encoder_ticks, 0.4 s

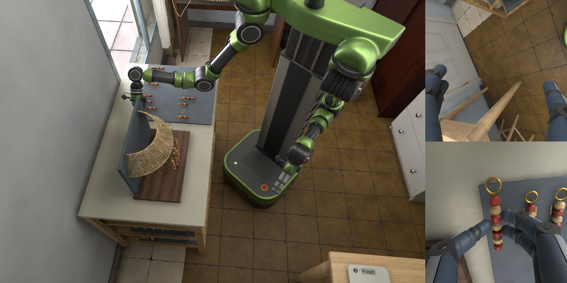R joints 45 26 78 40 -96 102, 522 -555 52, 1 0 -100, -77 -64 -1, 11, tips 0 -14 144, 12 14 146, -12 14 146. L joints 8 -34 135 0 -108 0, 300 251 22, 52 7 -85, -84 -11 -53, 126, tips 0 75 145, 12 -74 147, -12 -74 146. Torso joints 595. Base. Camera 917 385 1340, -36 -35 -86, -70 71 0
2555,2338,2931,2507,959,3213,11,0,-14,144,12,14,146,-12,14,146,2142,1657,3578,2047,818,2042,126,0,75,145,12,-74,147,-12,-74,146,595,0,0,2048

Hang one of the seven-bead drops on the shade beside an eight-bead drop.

2576,2239,3091,2517,1081,3171,8,0,-13,144,12,13,146,-12,11,145,2142,1657,3578,2047,818,2043,126,0,75,145,12,-74,147,-12,-74,146,595,0,0,2048
